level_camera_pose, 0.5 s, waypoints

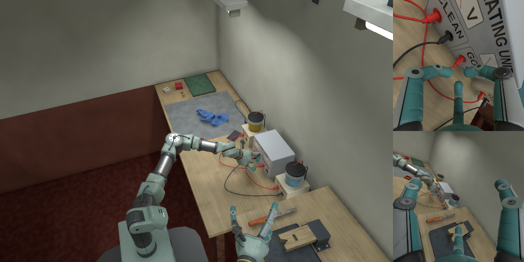R 134 800 468, 35 7 93, 94 1 -35, 142, tips 0 -82 147, 71 41 147, -71 41 147. L 238 1200 1036, 65 73 21, 70 -68 22, 25, tips 0 20 133, 17 -10 133, -18 -10 133. Base. Camera 1285, -5 67 74, 100 8 0
R534700367535507593594501465142t500500500i500500500m500500500 L559800509565573521570432522025t500500500i500500500m500500500 B500500500

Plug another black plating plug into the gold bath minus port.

R533700367535507593594501465142 L536760502557582506582443509025m499499500
